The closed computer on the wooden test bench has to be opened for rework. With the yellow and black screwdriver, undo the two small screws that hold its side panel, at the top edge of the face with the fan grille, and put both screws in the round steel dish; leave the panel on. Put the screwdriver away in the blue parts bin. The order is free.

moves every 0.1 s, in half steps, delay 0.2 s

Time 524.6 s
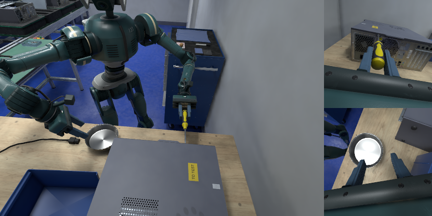C542 R429625352543587526551500414057e347583386 L525630377493500400400499507025e544625505

L502498494507500616500
L500498494508500618500
L500498494507500616500
L500498494507500616500
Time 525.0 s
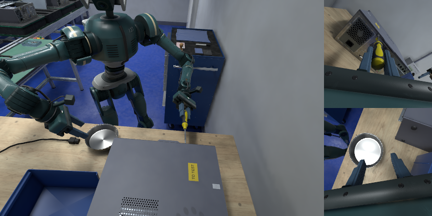C542 R429625352543587526551500414057e347583386 L525630377493501400436423504025e541629506

L502498494507500616500
L502498494507500616500
L500498494507500616500
L500498494507500616500
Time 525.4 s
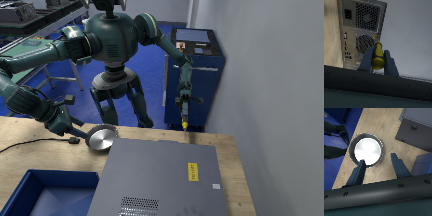C542 R429625352543587526551500414057e347583386 L525630377491502400518402496025e540632506

L502498494507500616500
L502498494507500616500
L502498494507498616500
L500498494507498616500
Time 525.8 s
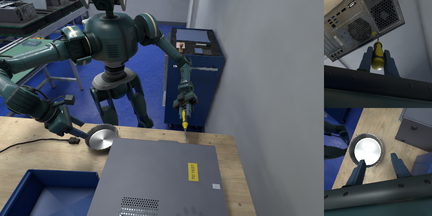C542 R429625352543587526551500414057e347583386 L525631377489502401587452490025e538634506

L502500494507498616500
L502500494505498616500
L502500494505500616500
L500500496507500616500
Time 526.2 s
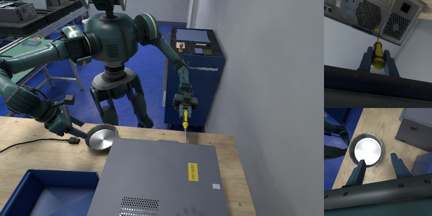C542 R429625352543587526551500414057e347583386 L525630377490500401593537490025e531641506

L500500496507500616500
L498502496505498616500
L498500496505498616500
L500498496505500616500
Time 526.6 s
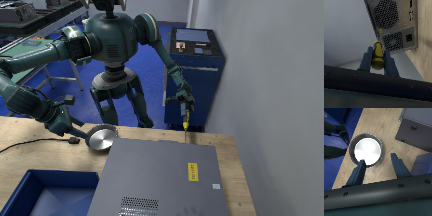C542 R429625352543587526551500414057e347583386 L525630377490499400531595496025e517651503

L500498496505500614500
L500498496505498616500
L500498496507498616500
L502498496505498616500
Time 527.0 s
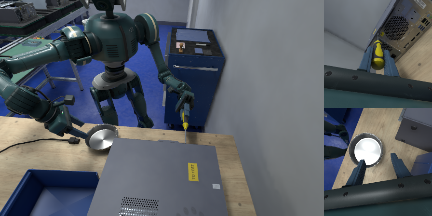C542 R429625352543587526551500414057e347583386 L525630377491499400447585504025e502656496

L502500496505498616500e450500471
L502500496507496616500e479498487
L504500498507496608500e492498495
L506500506504496566500
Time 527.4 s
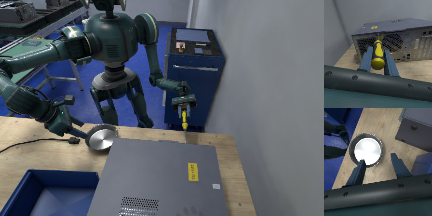C542 R429625352543587526551500414057e347583386 L525630377492500400401513508025e492656491

L505500514501496522500
L505500512
hold
hold
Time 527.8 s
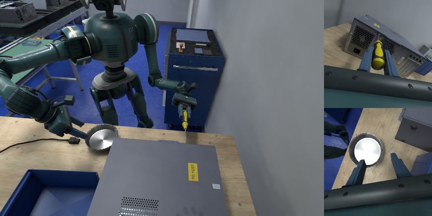C542 R429625352543587526551500414057e347583386 L525630379493500400404473506024e491656492

L500500502497500452500
L500498502494500402500
L500498502491500386500e571498540
L500498502491500386500
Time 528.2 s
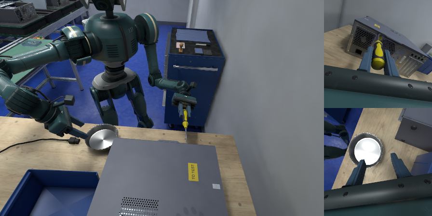C542 R429625352543587526551500414057e347583386 L525630379494500400400498506024e496657495

L500498502493500386500
L500498502493500386500
L500498502493500386500
L500500502493500386500
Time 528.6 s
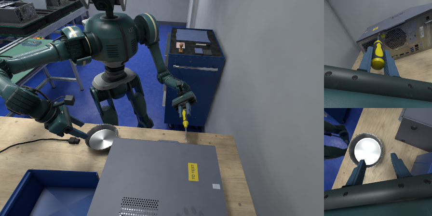C542 R429625352543587526551500414057e347583386 L525630379493499400435576504024e512654503

L500498502493500386500
L502498502493500386500
L500498502491500386500
L500500502491500386500
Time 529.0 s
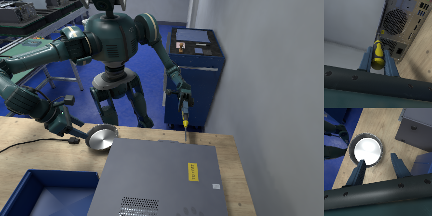C542 R429625352543587526551500414057e347583386 L525630380491499400517599497024e527646508

L500500502493500386500
L500498500493500386500
L498498500493500388500
L498500502493498388500
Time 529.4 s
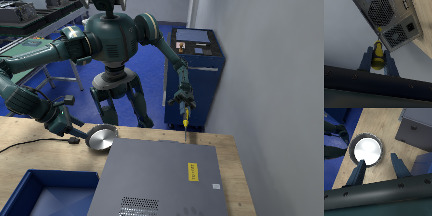C542 R429625352543587526551500414057e347583386 L525631380490499401586550491024e536637509

L500500502491498388500
L500498502491500388500
L500500502493500386500
L500500502491498386500
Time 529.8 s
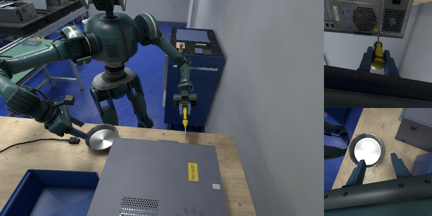C542 R429625352543587526551500414057e347583386 L526630380490501400593465490024e539633510

L500498500491498388500
L498498500493500388500
L498498502493500386500
L500500502491500386500
